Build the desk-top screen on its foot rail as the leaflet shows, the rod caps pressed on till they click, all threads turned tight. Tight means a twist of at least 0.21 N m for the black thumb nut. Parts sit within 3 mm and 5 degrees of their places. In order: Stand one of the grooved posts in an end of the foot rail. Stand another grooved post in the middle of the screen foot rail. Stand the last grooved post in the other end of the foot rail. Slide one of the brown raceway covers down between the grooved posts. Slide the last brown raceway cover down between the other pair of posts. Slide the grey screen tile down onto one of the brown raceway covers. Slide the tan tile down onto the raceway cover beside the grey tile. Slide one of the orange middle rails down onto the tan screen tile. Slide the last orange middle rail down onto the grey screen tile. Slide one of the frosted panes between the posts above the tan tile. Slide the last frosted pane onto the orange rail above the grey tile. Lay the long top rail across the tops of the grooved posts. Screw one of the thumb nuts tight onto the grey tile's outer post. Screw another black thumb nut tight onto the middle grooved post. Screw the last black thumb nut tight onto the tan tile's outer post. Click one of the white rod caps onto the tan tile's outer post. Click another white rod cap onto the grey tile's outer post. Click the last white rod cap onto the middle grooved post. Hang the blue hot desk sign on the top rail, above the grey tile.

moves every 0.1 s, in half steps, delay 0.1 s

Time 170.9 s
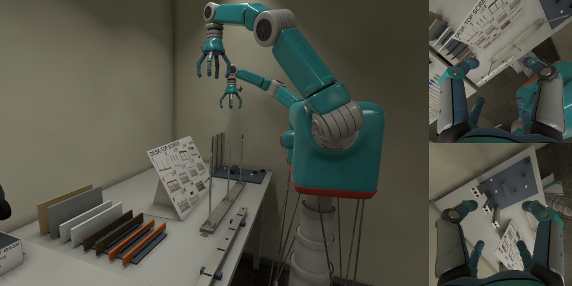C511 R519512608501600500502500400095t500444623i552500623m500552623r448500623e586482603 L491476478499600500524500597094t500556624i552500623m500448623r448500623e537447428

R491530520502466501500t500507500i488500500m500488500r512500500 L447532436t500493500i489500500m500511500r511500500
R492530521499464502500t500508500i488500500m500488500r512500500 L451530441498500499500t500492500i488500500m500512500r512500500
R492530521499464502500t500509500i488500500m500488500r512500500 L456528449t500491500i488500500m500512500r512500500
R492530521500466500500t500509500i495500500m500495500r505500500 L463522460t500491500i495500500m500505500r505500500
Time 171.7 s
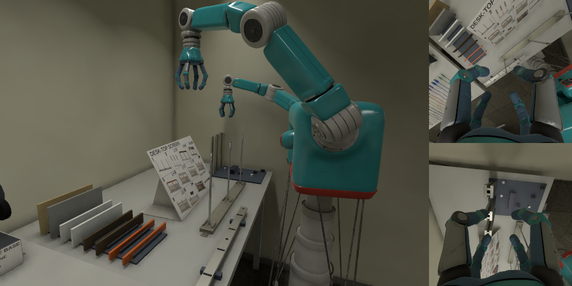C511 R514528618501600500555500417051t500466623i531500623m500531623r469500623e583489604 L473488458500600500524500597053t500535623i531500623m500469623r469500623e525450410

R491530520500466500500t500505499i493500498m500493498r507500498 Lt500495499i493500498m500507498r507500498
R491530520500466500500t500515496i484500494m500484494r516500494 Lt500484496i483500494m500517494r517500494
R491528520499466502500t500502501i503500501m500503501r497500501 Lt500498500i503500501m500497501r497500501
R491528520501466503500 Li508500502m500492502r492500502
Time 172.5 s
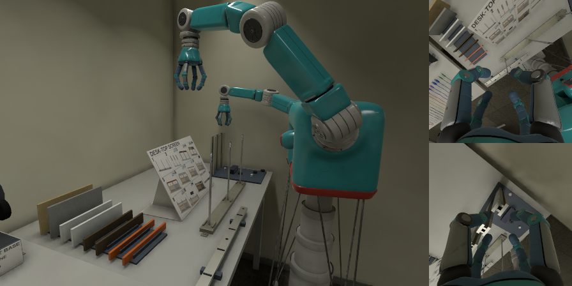C511 R510541627501600500588499452049t500469624i531500623m500531623r469500623e578495604 L473488458500600500524500597049t500531623i531500623m500469623r469500623e525450410

R497512510502482501500
R499508506500488500500
R499506506500490500500
hold
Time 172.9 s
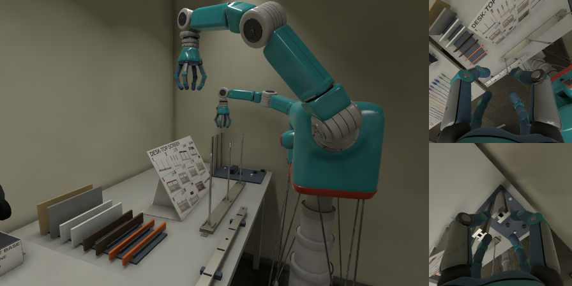C511 R509544629500600500593500464049t500469624i531500623m500531623r469500623e576497604 L473488458500600500524500597050t500531623i532500623m500468623r468500623e525450410

hold
hold
hold
hold
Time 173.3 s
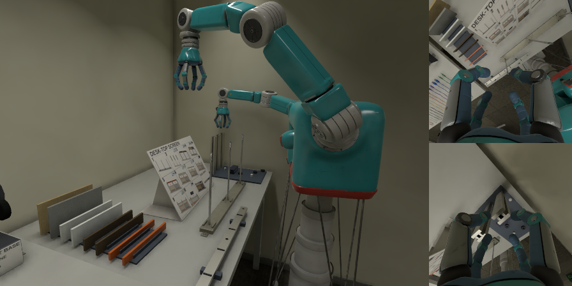C511 R509545629500600500594500465049t500469624i531500623m500531623r469500623e576497604 L473488458500600500524500597050t500531623i532500623m500468623r468500623e525450410

L503494499
hold
hold
hold
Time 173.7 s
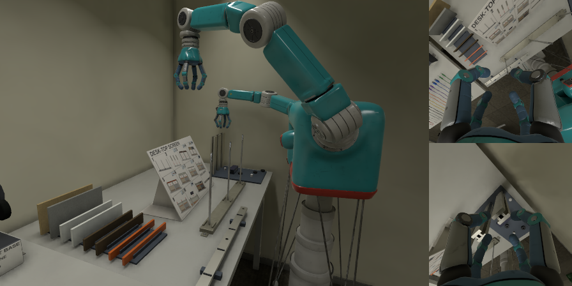C511 R509545629500600500594500465049t500469624i531500623m500531623r469500623e576497604 L473488458500600500524500597050t500531623i532500623m500468623r468500623e525450410

hold
hold
hold
R504518498
R505540496499500502500
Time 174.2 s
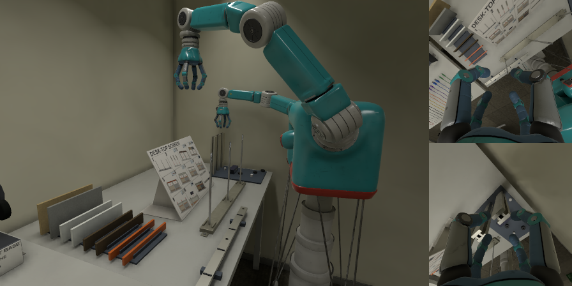C511 R509545629500600500594500465049t500469624i531500623m500531623r469500623e576497604 L473488458500600500524500597050t500531623i532500623m500468623r468500623e525450410

R504546498
R503540499
R501532498
R501524498
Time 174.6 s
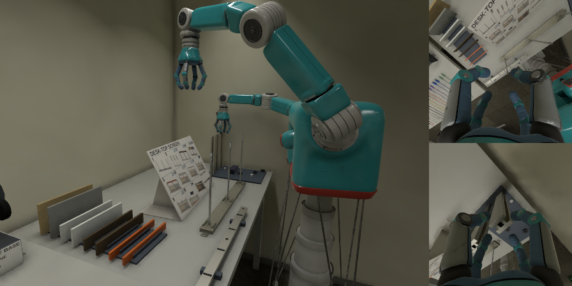C511 R509554629500600500594500465049t500469624i531500623m500531623r469500623e578501605 L473488458500600500524500597050t500531623i532500623m500468623r468500623e525450410

R501518498
R503512499
R503504499
hold
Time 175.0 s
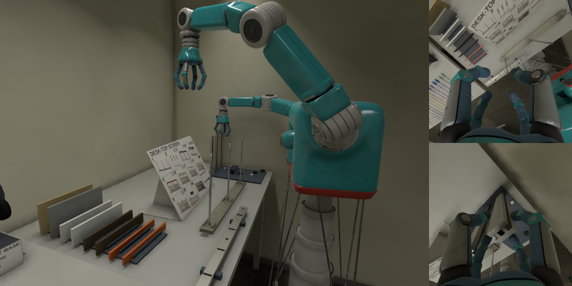C511 R509559629500600500594500465049t500469624i531500623m500531623r469500623e578503606 L473488458500600500524500597050t500531623i532500623m500468623r468500623e525450410

hold
Rt500510500i492500500m500492500r508500500
Rt500513500i488500500m500488500r512500500
Rt500514499i488500500m500488500r512500500
Rt500507500i489500500m500489500r511500500
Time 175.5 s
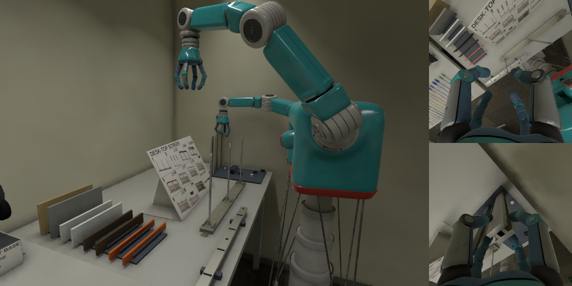C511 R509559629500600500594500465036t500476624i526500623m500526623r474500623e578503606 L473488458500600500524500597050t500531623i532500623m500468623r468500623e525450410

Ri499500500m500494500r506500500
Rt500503499i496500499m500498499r503500499
Rt500507497i491500496m500494497r508500496
Rt500511494i485500493m500489494r512500493
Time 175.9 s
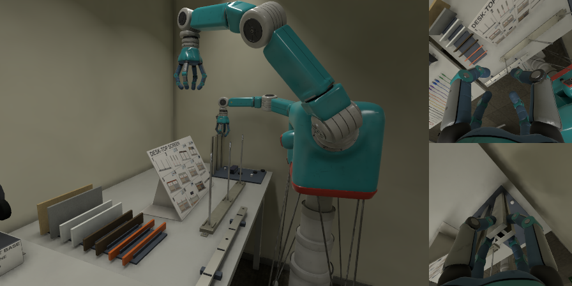C511 R509559629500600500594500465025t500481624i522500624m500520624r479500624e578503606 L473488458500600500524500597050t500531623i532500623m500468623r468500623e525450410

Rt500511494i484500492m500487493r514500493
hold
Ri488500495r512500495
Ri493499497
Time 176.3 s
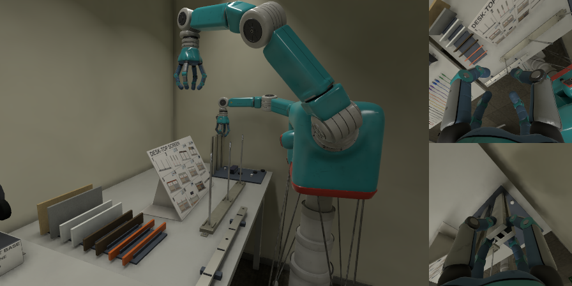C511 R509560629500600500594500465023t500482623i516500622m500518623r482500622e578503606 L473488458500600500524500597050t500531623i532500623m500468623r468500623e525450410

hold
R503488499i493499497r508499496
R503476499
R503462499
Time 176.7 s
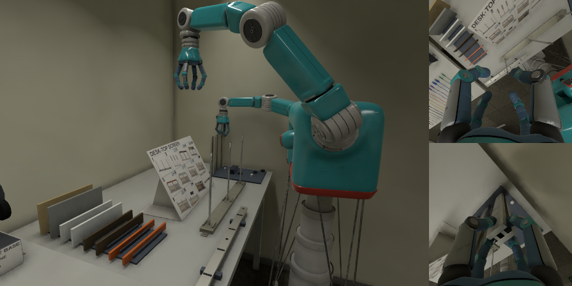C511 R509558629500600500594500465023t500482623i516500622m500518623r484500622e578503606 L473488458500600500524500597050t500531623i532500623m500468623r468500623e525450410

R503450499i493499497r507499497
R501430498
R502410497t500511495i493499497r507499497
R501398494i493499497r507499497
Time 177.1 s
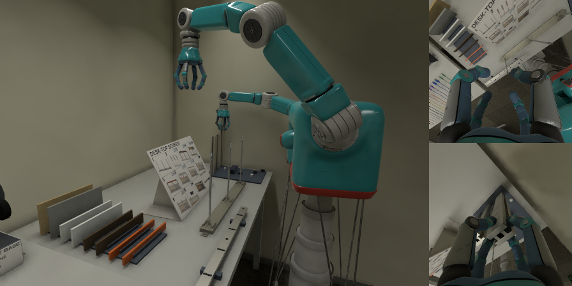C511 R509546629499600500594500465023t500482623i516500622m500518622r484500622e578499605 L473488458500600500524500597050t500531623i532500623m500468623r468500623e525450410

R502394489i493498497m500487494r507498497
R500394488i493498498r507498497
R500394488i494498498r507498497
R501392487i493498497r507498497
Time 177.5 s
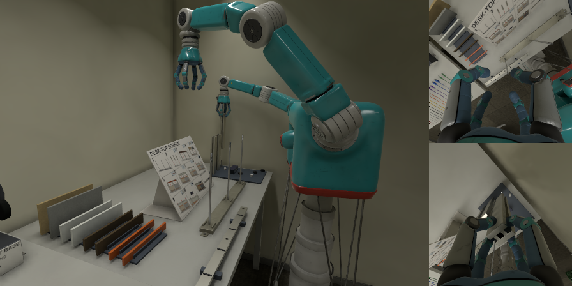C511 R509524627499600500594500465023t500482623i516500622m500518622r484500622e574491601 L473488458500600500524500597050t500531623i532500623m500468623r468500623e525450410

R503392488i493498497r507498497
R502400478i493498497r507498497
R500410461i494498497r507498497
R502428438i494498497r507498497
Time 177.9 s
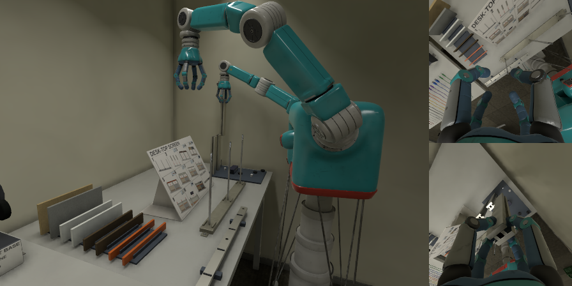C511 R508502623499600500594500465023t500482623i516500622m500518622r484500622e567481593 L473488458500600500524500597050t500531623i532500623m500468623r468500623e525450410

R504456414i494498497r506498497e543454498
R512476400i494498497r507498497e553462508
R517482396t500512494i494498497r506498497e548466505
R519482397i494497497r506497497e539470500
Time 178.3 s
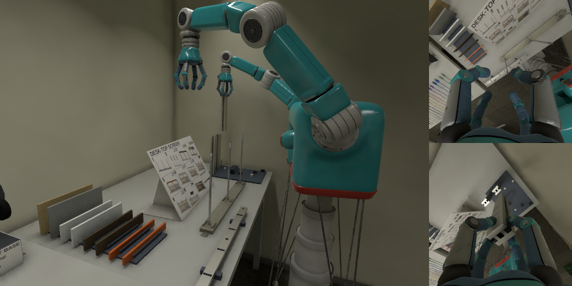C511 R510493601500600500594500465023t500482623i516500622m500518622r484500622e575469591 L473488458500600500524500597050t500531623i532500623m500468623r468500623e525450410

R525482399i494497497r506497497e531476499
R530482402i494497497r506497497e526482499
R536480403i494497497r506497497
R541478403i494497498m500488494r506497497
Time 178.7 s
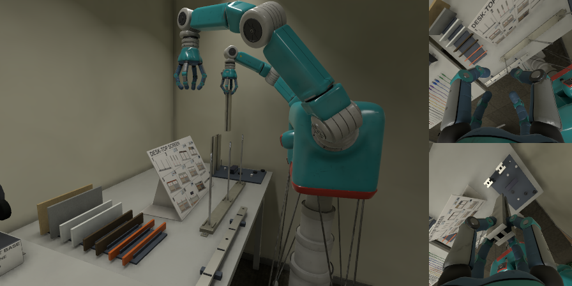C511 R515490582500600500594500465023t500482623i516500622m500518622r484500622e581465591 L473488458500600500524500597050t500531623i532500623m500468623r468500623e525450410

R546480406i494497498r506497497
R550480411i494497498r506497497
R555482414i494497497r506497497
R562486416i494497498r506497498
